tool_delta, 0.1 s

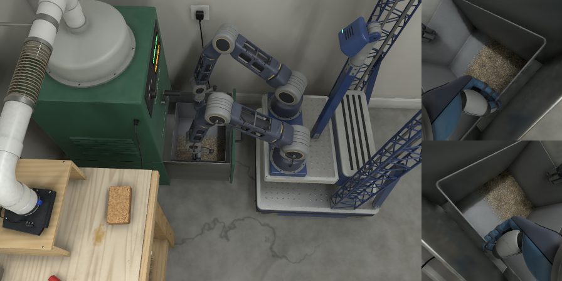R -63 1644 1011, 3 83 56, -3 56 -83, 3, tips 12 31 104, 15 46 105, 4 48 106, -10 45 102. L -79 1645 677, -3 83 -56, -4 -56 -82, 4, tips 13 -34 104, 17 -50 105, 3 -52 105, -11 -49 102. Camera 1818, -1 90 44, 100 1 0

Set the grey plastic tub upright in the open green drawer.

R499507511501500500497t502516494i501488495m500496498r501496498 L501494512499500499496t501486494i500508497m501509496r500505498
